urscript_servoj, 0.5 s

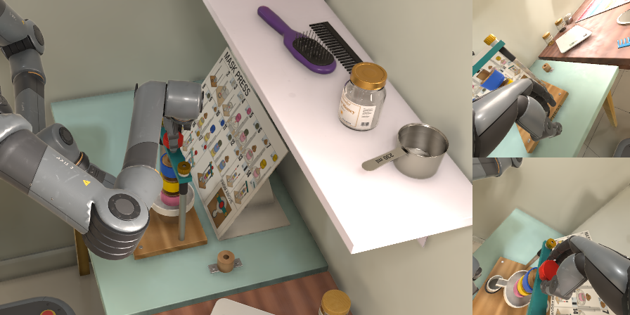R joints 48 58 -58 123 74 -55 -6, 478 -31 259, -1 -1 -100, 26 97 -1, 37, tips 17 21 123, 26 75 125, 6 74 124, -13 40 60. L joints 25 32 -92 116 -14 -73 80, 306 -60 82, -1 0 -100, -91 42 1, 34, tips 17 -21 124, 26 -72 125, 6 -72 125, -13 -40 66. Torso joints 763. Base. Camera 139 -1202 1350, 29 67 -68, 94 -32 8
servoj([0.8393, 1.0101, -1.0196, 2.1446, 1.2907, -0.9521, -0.0989]) # right
rq_move(157) # right
set_thumb([0.017, 0.021, 0.123]) # right
set_index([0.026, 0.075, 0.125]) # right
set_middle([0.006, 0.074, 0.124]) # right
set_ring([-0.013, 0.040, 0.060]) # right
servoj([0.4337, 0.5589, -1.6079, 2.0300, -0.2363, -1.2779, 1.3919]) # left
rq_move(165) # left
set_thumb([0.017, -0.021, 0.124]) # left
set_index([0.026, -0.072, 0.125]) # left
set_middle([0.006, -0.072, 0.125]) # left
set_ring([-0.013, -0.040, 0.066]) # left
set_torso([0.763])
set_base([0.000, 0.000, 0.0000])

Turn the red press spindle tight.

servoj([0.6676, 0.8207, -1.0704, 2.2687, 0.3930, -1.4102, 1.1523]) # right
rq_move(197) # right
set_thumb([0.018, 0.030, 0.121]) # right
set_index([0.025, 0.068, 0.124]) # right
set_middle([0.006, 0.070, 0.123]) # right
set_ring([-0.013, 0.041, 0.057]) # right
servoj([0.4334, 0.5596, -1.6082, 2.0301, -0.2376, -1.2778, 1.3923]) # left
rq_move(164) # left
set_index([0.025, -0.072, 0.125]) # left
set_middle([0.006, -0.073, 0.125]) # left
set_base([0.000, 0.000, -0.0003])
